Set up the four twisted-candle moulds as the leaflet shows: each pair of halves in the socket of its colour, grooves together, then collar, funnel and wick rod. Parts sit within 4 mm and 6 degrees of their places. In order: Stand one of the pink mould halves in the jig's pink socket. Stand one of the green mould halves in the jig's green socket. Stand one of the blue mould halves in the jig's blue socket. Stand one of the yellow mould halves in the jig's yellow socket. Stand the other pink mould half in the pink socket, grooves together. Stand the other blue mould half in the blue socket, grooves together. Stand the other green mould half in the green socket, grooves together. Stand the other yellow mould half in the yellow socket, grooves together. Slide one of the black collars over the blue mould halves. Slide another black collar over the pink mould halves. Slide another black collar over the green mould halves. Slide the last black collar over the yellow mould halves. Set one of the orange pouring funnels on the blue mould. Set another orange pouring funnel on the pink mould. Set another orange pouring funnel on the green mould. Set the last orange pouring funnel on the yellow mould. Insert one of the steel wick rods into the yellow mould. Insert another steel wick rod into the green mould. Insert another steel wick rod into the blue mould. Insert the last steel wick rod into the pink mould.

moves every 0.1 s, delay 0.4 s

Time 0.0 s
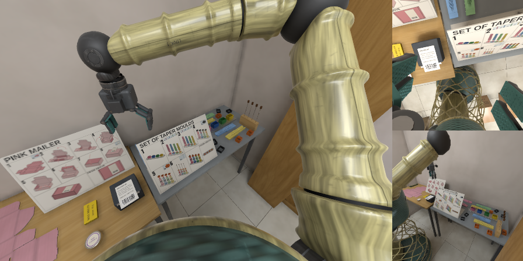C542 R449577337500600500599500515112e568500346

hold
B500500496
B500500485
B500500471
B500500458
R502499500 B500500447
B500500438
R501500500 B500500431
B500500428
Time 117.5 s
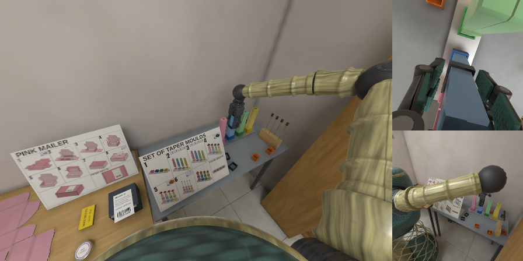C542 R569641423501600500547499411049e636536337

R501477480500499500500e512491484
R502489466500497500500e520495479
R501502453500496500500e525501476
R500513446499496500500e526505475
R498524445499495500500e524511479
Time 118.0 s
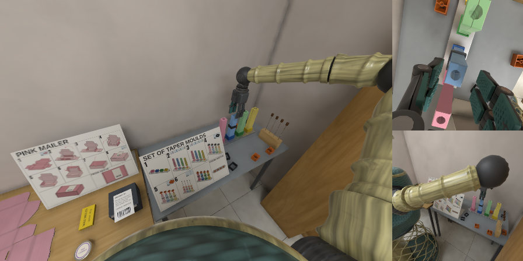C542 R569618421501600500547500412052e639527331

R496531449499494500500e520513484
R495538453499494500500e515514490
R493543458499494500500e510515496
R492547462499494500500e506516502
R491548465500494500500e502516506
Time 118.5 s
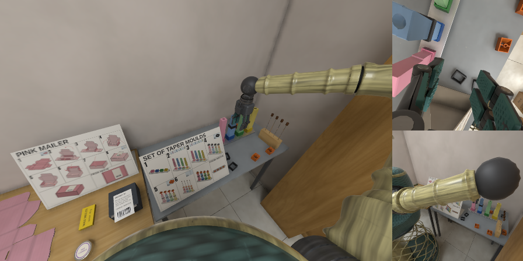C542 R569624395500600500554500416052e652529318

R491548466500495500500e500515508
R492546466499496501500e499515509
R493536472499497501500e499513508
R494524480500498500500e498510507
R497512489e499505503
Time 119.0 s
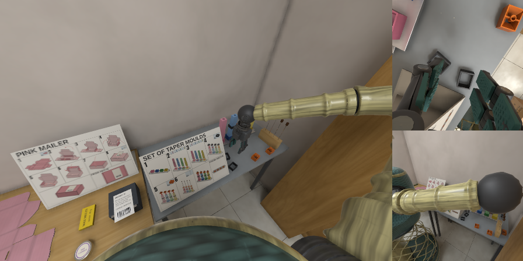C542 R565646375501600500562500422052e657537317

hold
hold
hold
hold
hold
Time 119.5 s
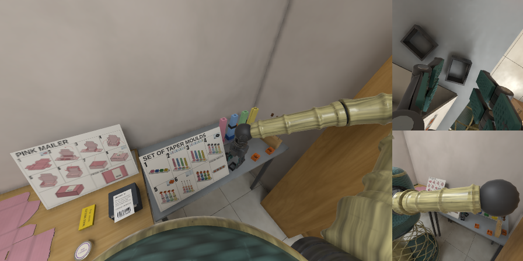C542 R562663361501600500566499425052e656542321

R500508500
R500516500
R500520500
R499519499
R499516499
R500512500
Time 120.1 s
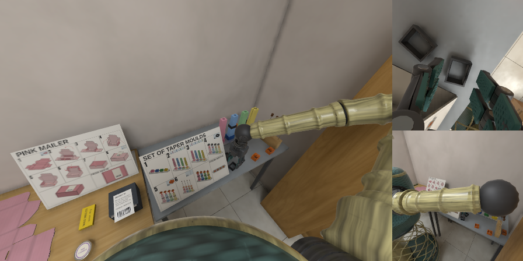C542 R562666362501600500566499425052e656543322

R500506500
hold
hold
R500500500500500500481
R500500500e504504498
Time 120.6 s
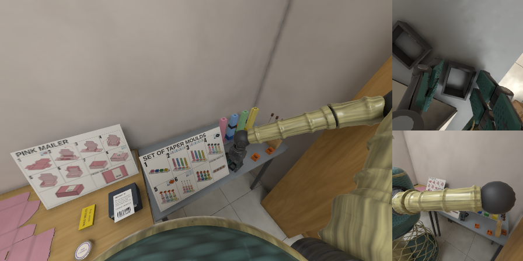C542 R563674362501600499566499425052e653546326

Re504503498
hold
hold
R499499500500500500494
hold
hold
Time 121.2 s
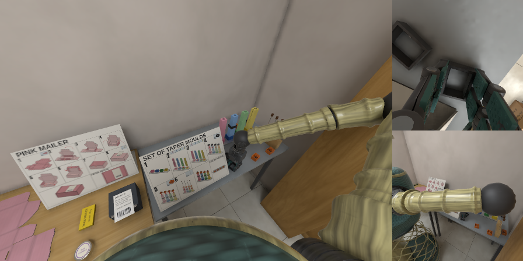C542 R562675362500600500566499425037e653547326

hold
R499489500
R499476503
R497462510500502500500
R495453518500504500500e502482490
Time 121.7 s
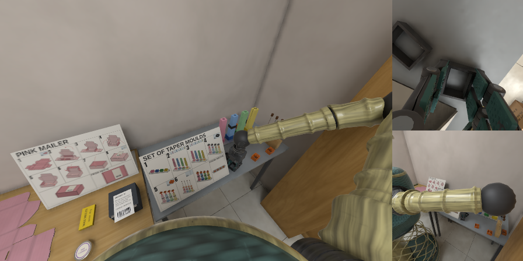C542 R562674362500600500566500425037e653547326

R494450525500504500500e498482493
R494451528499505500500e494480497
R493452530499505499500e491480501
R491453532500506499500e489480503
R491455534500506500500e486480505
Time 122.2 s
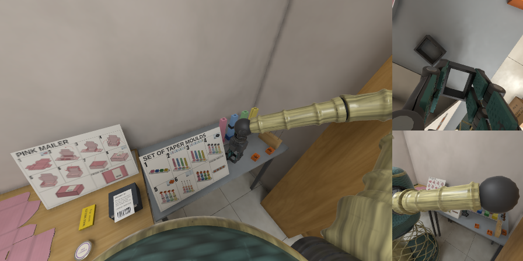C542 R561657368500600500563500423037e655540322

R491456536500506500500e485481506
R489459538501505500500e481483510
R487463541501505500500e477484514
R486468544500505500500e473486518
R486474544500504500500e472490519
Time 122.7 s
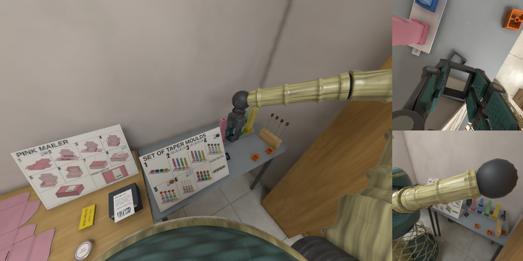C542 R557631385500600499555499416037e650530322

R488482536501503500500e476493516
R491489525e483497512
R495494513e491499507
Re497500502
hold
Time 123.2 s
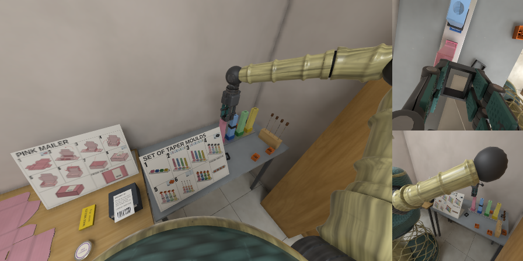C542 R550613408500600499547499412037e637522330

R500500499
R500501500
R500508499500500499500
R500515499500500498500
R499516500
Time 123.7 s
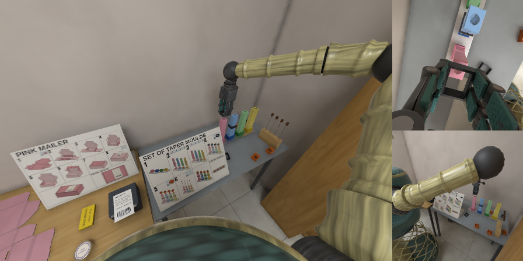C542 R548611413500600500547500411037e632521333

R499513500501500499500e500505504
R500511499e501506503
R500511499
R499513500
R499518500
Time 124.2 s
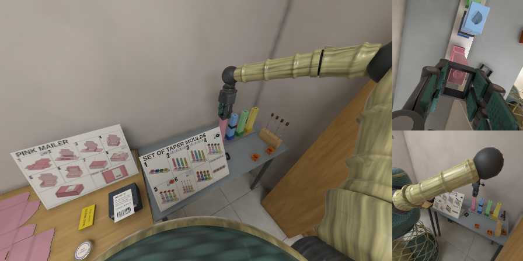C542 R549617413502600500547499411037e631521334

R500529499e498512508
R500538499e498516510
R500539500e496516511
R499534500e496514510
R499524499e497511507
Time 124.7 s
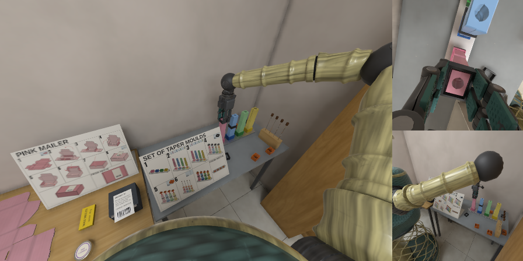C542 R549625413502600500547499412037e630524337

R500515499e499507504
R500507499
hold
hold
R499500500500500500512
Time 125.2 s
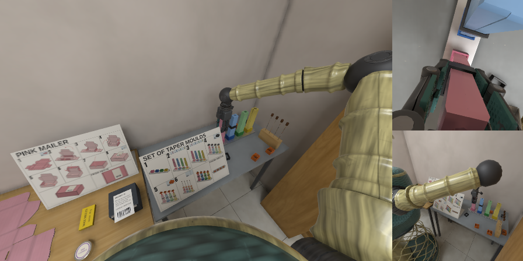C542 R549643413502600500547499412037e629532342

hold
hold
hold
hold
hold
R500487500
